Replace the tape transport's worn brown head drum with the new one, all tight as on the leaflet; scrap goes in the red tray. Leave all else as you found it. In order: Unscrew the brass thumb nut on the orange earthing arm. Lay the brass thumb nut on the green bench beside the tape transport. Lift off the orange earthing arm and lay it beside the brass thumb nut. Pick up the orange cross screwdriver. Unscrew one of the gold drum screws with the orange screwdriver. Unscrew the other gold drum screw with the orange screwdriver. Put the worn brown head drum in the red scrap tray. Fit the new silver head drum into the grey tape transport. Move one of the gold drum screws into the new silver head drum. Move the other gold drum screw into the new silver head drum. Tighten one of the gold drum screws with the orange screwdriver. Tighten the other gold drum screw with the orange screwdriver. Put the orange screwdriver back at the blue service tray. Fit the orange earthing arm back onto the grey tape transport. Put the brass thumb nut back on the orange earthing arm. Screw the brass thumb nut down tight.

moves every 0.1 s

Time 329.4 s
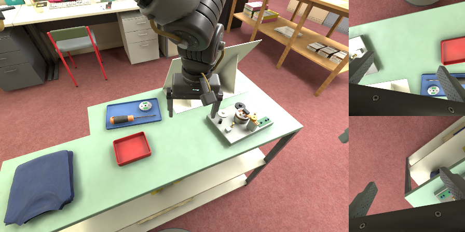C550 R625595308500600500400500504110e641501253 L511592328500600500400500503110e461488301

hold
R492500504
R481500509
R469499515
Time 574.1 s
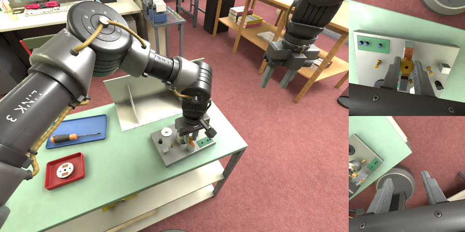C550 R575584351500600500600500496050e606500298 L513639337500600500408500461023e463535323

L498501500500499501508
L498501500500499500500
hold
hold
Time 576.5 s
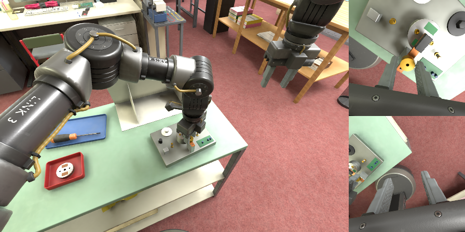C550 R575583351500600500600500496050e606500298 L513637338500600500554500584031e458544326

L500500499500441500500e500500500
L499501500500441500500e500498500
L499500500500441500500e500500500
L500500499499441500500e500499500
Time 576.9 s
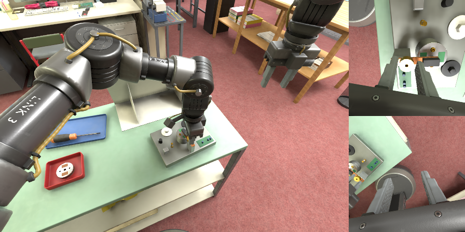C550 R575583351500600500600500496050e606500298 L513637337500600500468500595031e458544326

L500499500500441500500
L500500500500446500500e498508501
L500503500500467500500
L500506500500488500469
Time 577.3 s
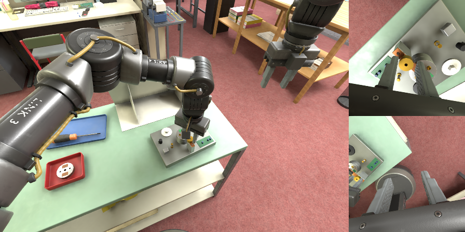C550 R575584351500600500600500496050e606500298 L513638338500600500413500549031e458547326

hold
hold
hold
L499500500500505500500
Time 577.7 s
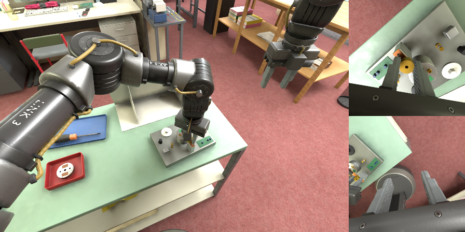C550 R575584351500600500600500496050e606500298 L513639337500600500412500547023e458548326

L499500500500525500500
L499500500500547500500
L499500500500557500500
L500500500500559500500e506483497
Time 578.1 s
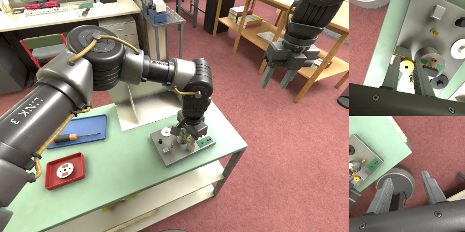C550 R575584351500600500600500496050e606500298 L513639338500600500454500589023e459545326

L500500500500558500500
L500500499500559500500
L500500499500560500500e509483495
L500500499500559500500e505489497
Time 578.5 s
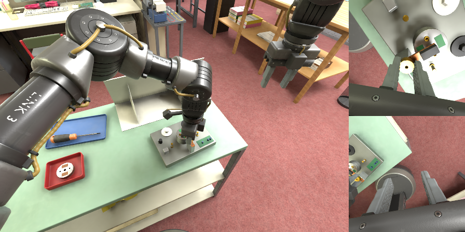C550 R575583351500600500600500496050e606500298 L513639338500600500540500592023e462537324

L500500498500559500500e500499500
L499500498500558500500e500500500
L499500498500558500500e500500500
L499500498500559500500e498503501
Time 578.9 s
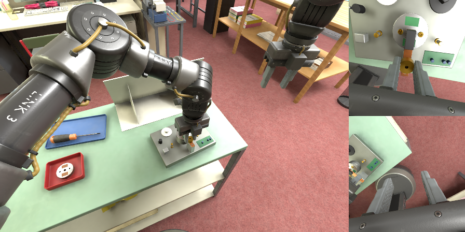C550 R575584351500600500600500496050e606500298 L513639338500600500596500526023e462536323

L499500498500559500500e498502501
L498500498500559500500e499498500
L498500498499560500500e499499500
L497500498499559501500e500501500
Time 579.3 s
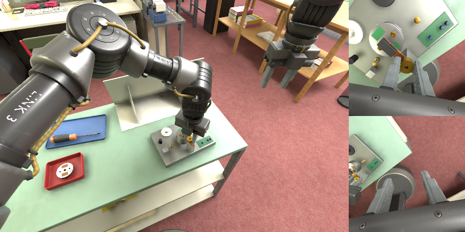C550 R575583351500600500600500496050e605500298 L513639338500600500581500441023e462536324

L497500498500559501500e500500500
L497500498500559501500e500499500
R498499499 L496500498500558501500e498502501
L496500499500558501500e500500500
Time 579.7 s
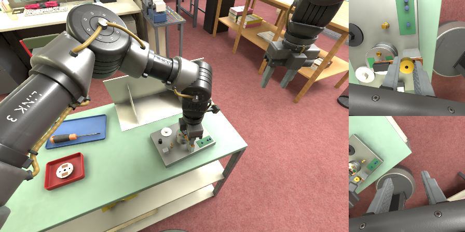C550 R575583351500600500600500496050e605500298 L513639338501600500504500400023e462537324

L496500499500559501500e499498500
L496500499500559501500e500500500
L496500500500559501500e502497499
L497500500500554500500e504490497
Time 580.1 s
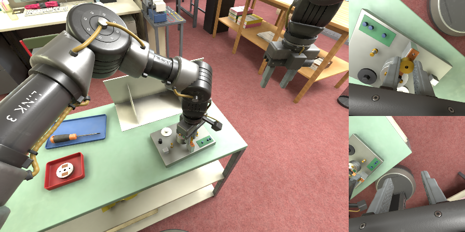C550 R575583351500600500600500496050e605500298 L513639337500600500424500435023e462536324

L497500500500533500500
R500500500 L497500500500512501500
R500500500
hold
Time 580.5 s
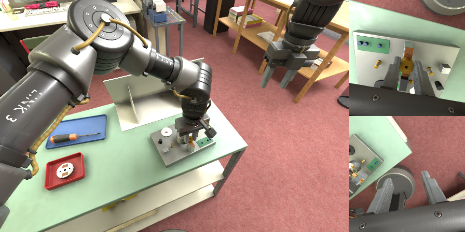C550 R575584351500600500600500496050e606500298 L513639337501600500408500461023e464534323

L498500501501499501510
L497500501501499501508
hold
L499500500500499500500
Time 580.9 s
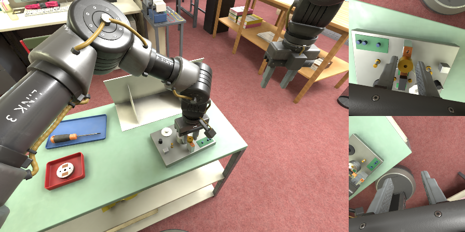C550 R575583351500600500600500496050e606500298 L513639338500600500408500461032e464533323

L501499500
L501496500
L500493500500496500500
L499495500500475500500
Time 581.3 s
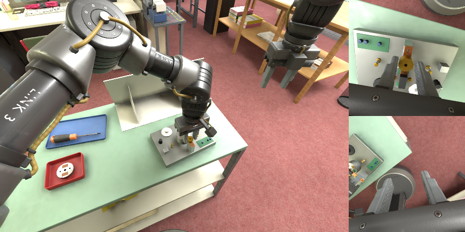C550 R575584351500600500600500496050e606500298 L513638338500600500409500458031e463533323

L500498500500453500500
L500500500500443500500
L500501500500442500500
L500501499500442500500
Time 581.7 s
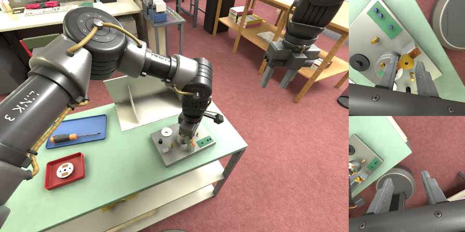C550 R575584351500600500600500496050e606500298 L513637338500600500466500406031e460539325

L500500500500441500500
L500500500500441500500
L500500499500441500500e498507501
L500500500500441500500
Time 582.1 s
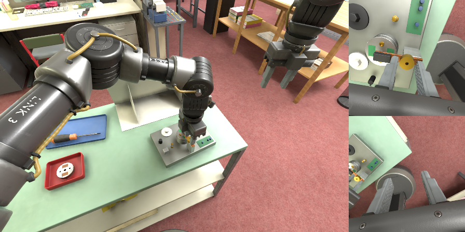C550 R575583351500600500600500496050e606500298 L513637337500600500552500415031e458544326

L500499500500441500500e500500500
L500500500500442500500e502496499
L500500500500441500500e500499500
L500500499500441500500e500501500
